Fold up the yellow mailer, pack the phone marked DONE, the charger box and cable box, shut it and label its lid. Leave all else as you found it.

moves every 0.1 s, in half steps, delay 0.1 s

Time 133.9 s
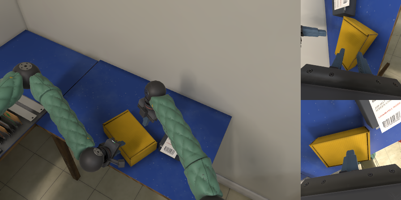C552 R506749410483598488562501421000e556696294 L483750377542565564458576450035e374703436

R478522550499500498500 L585494450529490475500e619508442
L591498458526490478500e608510441
R497498500 L595502473521492481500e590508444
L601504484519494485500e580504447
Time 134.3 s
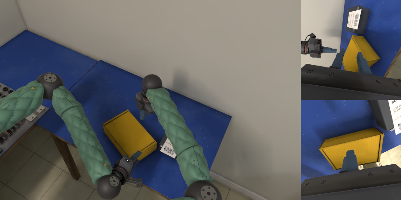C552 R503752419483598486562500421000e550698305 L503750367546542578476591465035e401705424

L598508493518494487500e572510446
L591518501516494485500e563516447
L568544514510498490500e538524464
L544564522505500496500
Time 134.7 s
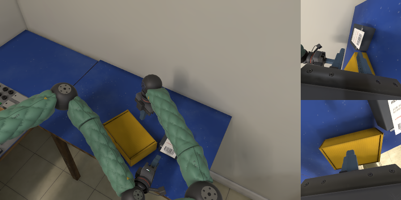C552 R503752419483598487562500421000e550698306 L524753366545527585487596477035e418706412

L519548518
L503518508
hold
L497498500
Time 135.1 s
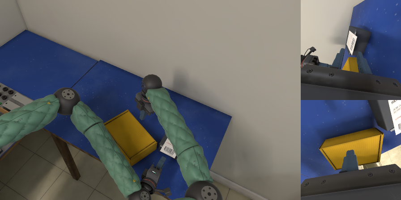C552 R503752419484598487562500421000e550698306 L528762369545525586488597478035e420711409

hold
hold
L509512526
L522526549
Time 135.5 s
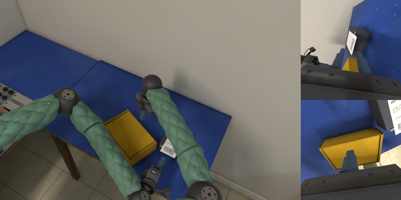C552 R503752419484598487562500421000e550698305 L528762369545526585487597478035e420711409

L527526562e489510506
L528518557e494500505
L520506540
L510502520
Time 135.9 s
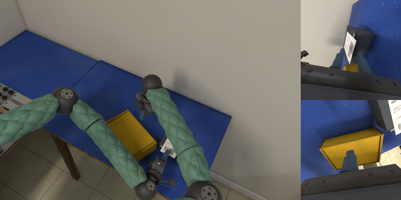C552 R503753419484598487562500421000e550698306 L534768382545526585488597478035e418711410

hold
hold
L497496500500502500465
hold
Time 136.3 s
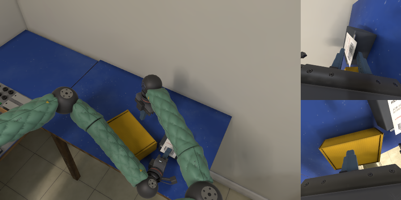C552 R503752419484598487562500421000e550698305 L535768383545526585487597478035e418711410

hold
hold
hold
hold
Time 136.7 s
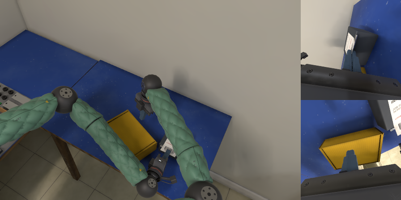C552 R503752419484598487562500421000e550698305 L536767384546524585488597479000e417711411

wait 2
L495496494
L493486490
L489468483
L486452478
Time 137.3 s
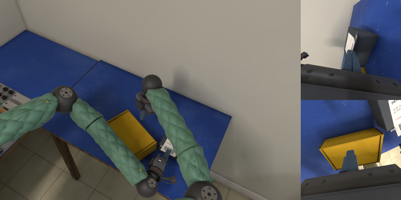C552 R503753419483598487562500421000e550698305 L535766383546525585488597478000e417710411

L478434471e501476504
L469424466e499466508
L453436471498506501500e481468522
L436454478497512502500
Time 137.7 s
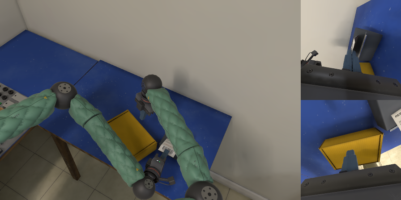C552 R503752419484598487562500421000e550698305 L531754377546526585487597478000e417704412

L420474493497516502500
L409486499497520502500
L404492503497522502500e415480557
L410492503497522502500e416476551
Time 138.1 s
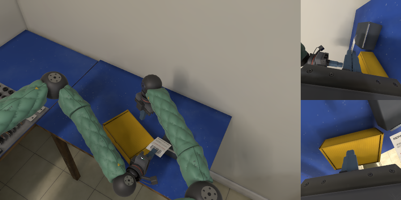C552 R503752419484598487562500421000e550698306 L515748374555529578483596477000e405699422

L416494511497522502500e409474552
Re494502509 L423498521497520502500
L429498536497516502500
L433500554497512502500
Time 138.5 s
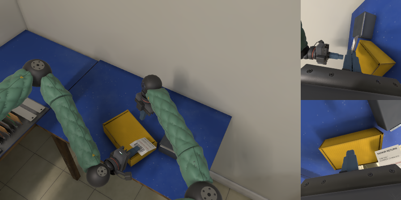C552 R503753419484598487562500421000e550698305 L498747377567532568477595478000e386693433

L442504569498510501500e385482540
L452504579498510501500e390476531
L459508584498510501500e388480525
L462506582498508501500e396486519
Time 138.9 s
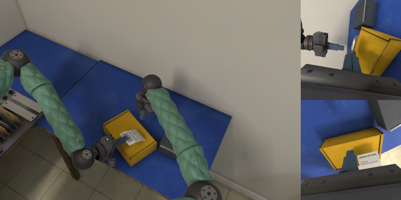C552 R503752419484598487562500421000e550697305 L485748391572534561474594479000e363688441

L476502554500506500500
hold
L502496499
L500498497
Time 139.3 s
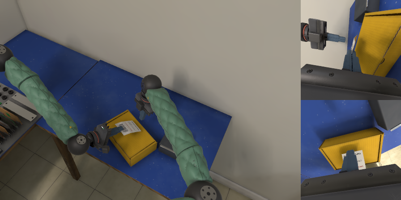C552 R503752419484598487561500421000e550697305 L480749402574534558473594479000e348685443

hold
hold
L498496497
hold
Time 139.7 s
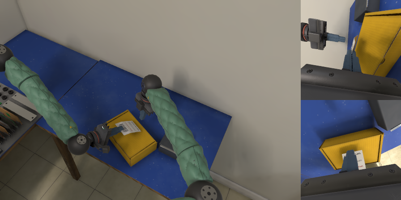C552 R503752419484598487562500421000e550697305 L480749402574534558473594479000e348685443

hold
hold
L505514504
L510532507
L505542504500502500500
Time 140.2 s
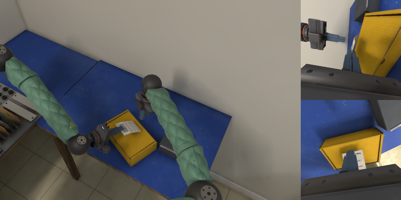C552 R503752419484598487562500421000e550697305 L481750402574534558473594479000e349686443

R495502496 L499540498e506526498
R482530486 L494536495
R468558474500502500500 L491528492
R468562474 L491528492
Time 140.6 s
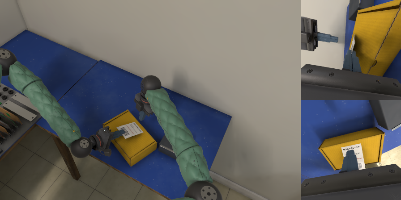C552 R501755418484598487561500421000e550699305 L481759403575534557473594479000e350692443

R475546481 L492522493
R485532486 L495514494
R492520493
R498512497
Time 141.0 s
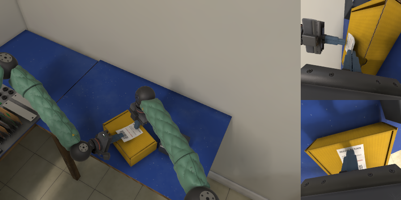C552 R496766414483598487561500421000e550705303 L480765402575534557473594479000e349696443

R498508497 L499496498500500500513
hold
hold
hold
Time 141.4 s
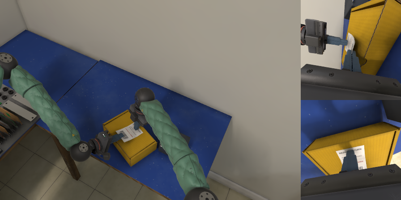C552 R496768414484598487561500421000e550705303 L480764402575534557473594479004e349696443

hold
L495494496
L492492493
L479488483e496496501
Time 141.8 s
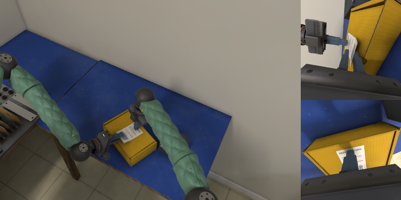C552 R496768414483598487561500421000e550705303 L480764401575534557473594479013e349696443

L464486472500500500487e487496502
L450496467e481504502
L447512473
L461534492
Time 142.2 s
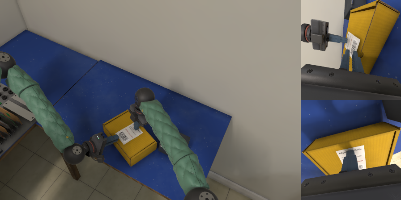C552 R496768414483598487561500421000e550706303 L473763397575534557473594479000e347695443

L480546510
L499538518e496516498
R496506495 L508518517e506502498
R484506485 L509504508e504502499
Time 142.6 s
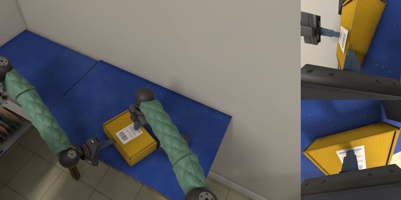C552 R496768414484598487561500421000e550706303 L468771397575534557473594479000e343701443

R468506474
R457506467
R456506465 L501498502
R456506465
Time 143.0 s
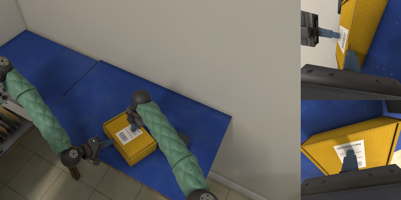C552 R491768410484598488561500420000e551706301 L469772398575534557473594479000e343701443

R457506467
R457506467
R459506469
R459506469
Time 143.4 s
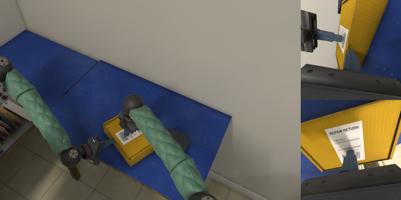C552 R483768404484598488561500421000e552707300 L469772399575534557473594479000e343701443

R460504470
R471504479
hold
hold
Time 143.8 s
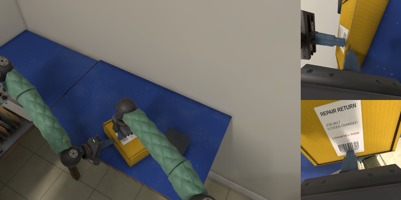C552 R477768399484598488561500421000e552708299 L469772399575534557473594479000e343701443

hold
R499492498e498496507
R499476498 L498492501
R508440504 L476466508
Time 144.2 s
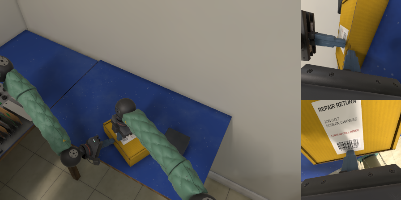C552 R476768399484598487561500421000e552708299 L469772399575534557473594479000e343701443

R519412505500500500540 L454436515500500500540e440454508
R527404492500500500540 L449424531500500500540e423438508
R535416473500500500540 L456432548500500500540e421442502
R545426456500500500540 L467436565500500500540e416444499
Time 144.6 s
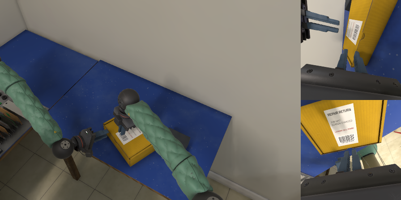C552 R481751398484598487561500421019e554700298 L461760404574534557473594479030e332692444

R550434447500500500540 L476440574500500500540
R553438437500500500540 L478442580500500500540
R548440441500500500540 L478442580500500500531e426454488
R529460463500500500522 L476440578e436454486
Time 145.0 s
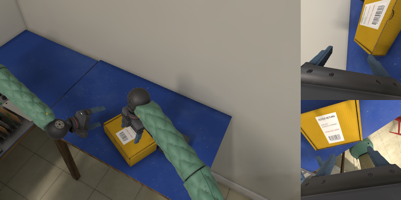C552 R491737387484598488561500421098e560693285 L455747421575535557473594479108e313681443

L476444574e441462485
L485464546e468476491
hold
L500498500
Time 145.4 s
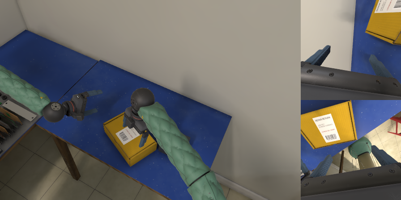C552 R494734384484598488561500421110e562691279 L451738433575535557473594479110e300672440

R502498496
L499496496
hold
R499496496 L499496496
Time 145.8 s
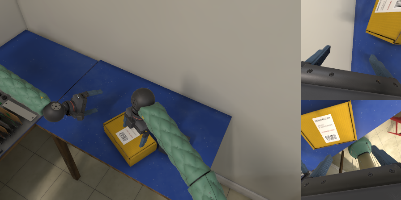C552 R494734384483598487561500421110e562691279 L451739433574535557473594479110e300672440

R501496494
R502498496
hold
hold
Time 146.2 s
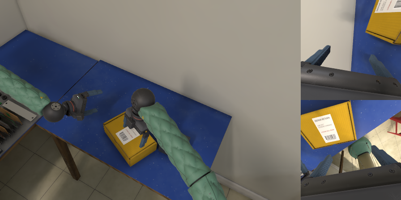C552 R494734383484598487561500421110e562691279 L451739433574535557473594479110e300672440

hold
hold
hold
hold
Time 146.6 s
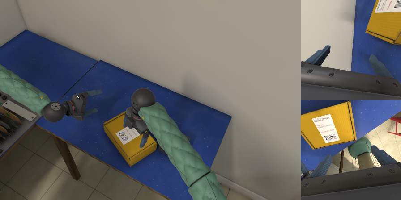C552 R494734383484598487561500421110e562691279 L451739433574535557473594479110e300672440

hold
hold
hold
hold
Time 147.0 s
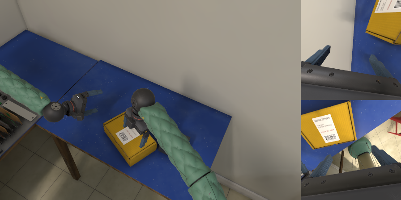C552 R494734383484598487561500421110e562691279 L451739433574535557473594479110e300672440

done
